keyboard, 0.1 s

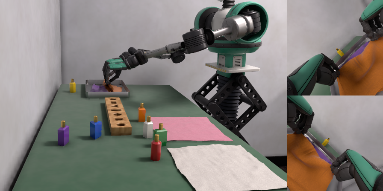R -205 301 1638, -35 93 -11, -85 -37 -38, 0, tips 19 45 121, 22 51 126, 7 47 125, -12 47 121, -28 49 109. L -175 296 1448, -38 93 -4, 93 38 -4, 0, tips 21 -44 121, 22 -55 125, 5 -38 120, -13 -47 122, -28 -49 109. Base. Camera 370, 1 24 97, 100 -5 0

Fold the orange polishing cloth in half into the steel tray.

R> a7 f4 s1 L> a6 f4 s1
